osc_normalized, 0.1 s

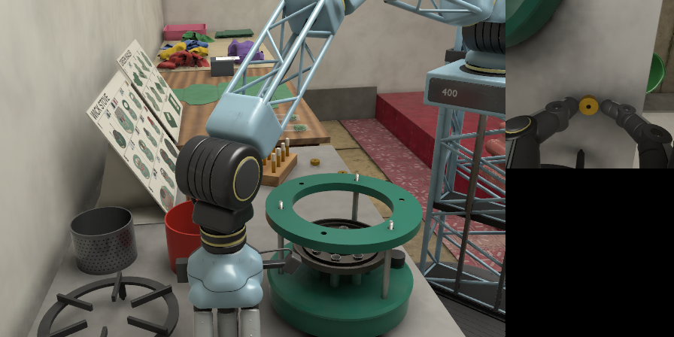R 927 -33 23, 0 0 -100, 70 71 0, 28, tips 0 -27 176, 30 125 157, 0 25 178, -30 125 157. Base. Camera 1301 381 540, -66 -64 -39, -68 73 -3

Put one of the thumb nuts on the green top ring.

[0.000, 0.000, 0.000, 0.000, 0.000, 0.000, 0.73, 0.000, 0.000, 0.000, 0.000, -0.012, 0.012, 0.000, 0.000, 0.000, 0.000, -0.011, 0.008, 0.000, 0.000, 0.000]
